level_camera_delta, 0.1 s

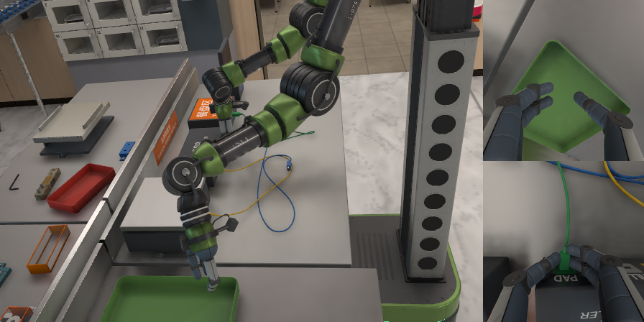R -159 820 1353, 1 99 -11, 2 -11 -99, 8, tips 0 -12 144, 12 13 146, -12 14 146. L -183 753 680, -8 100 -4, 45 0 -89, 29, tips 0 24 146, 12 -23 147, -12 -23 147. Base. Camera 866, -8 56 82, 99 14 0

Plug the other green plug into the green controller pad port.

R503499499500500501492t500511495i500490496m500490496 L499500500500500500501t500500500i500500500m500500500 B500500500
